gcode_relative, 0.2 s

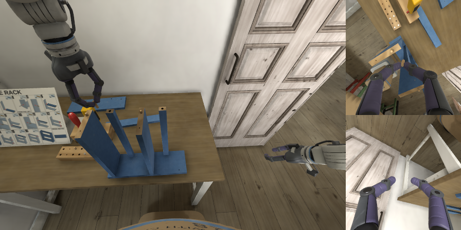R 372 -461 85, 48 17 -86, -46 88 -9, 34, tips 0 -26 146, 0 25 146. L 413 220 389, 0 0 -100, 89 -45 0, 2, tips 0 8 145, 0 -11 146. Base. Camera 94 -5 674, 66 -2 -75, -4 -100 0

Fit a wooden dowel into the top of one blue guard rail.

T1 G91 G1 X0.0 Y0.0 Z0.0 A0.0 B0.0 C0.0 S34.0
T2 G91 G1 X-1.9 Y-26.3 Z-3.1 A0.0 B0.1 C-1.3 S0.0
